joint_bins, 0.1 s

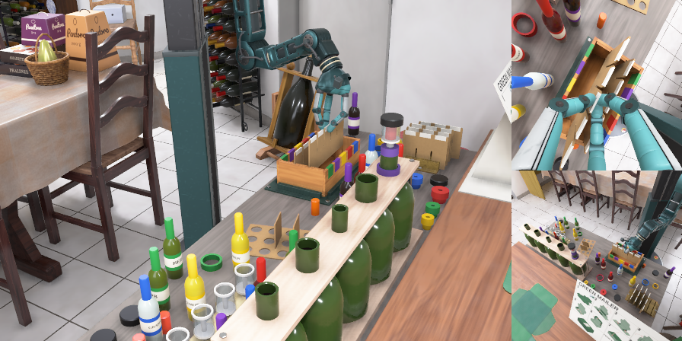R joints 42 -4 118 -7 -70 158, 298 -288 156, -17 -33 -93, -87 48 -1, 0, tips 0 -11 152, 6 4 152, -6 4 152. Torso joints 721. Base. Camera 181 -1754 751, -5 89 -44, 100 4 -4

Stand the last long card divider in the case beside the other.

128 127 122 127 136 129 4 128 128 128 128 128 128 128 128 128 128 128 128 128
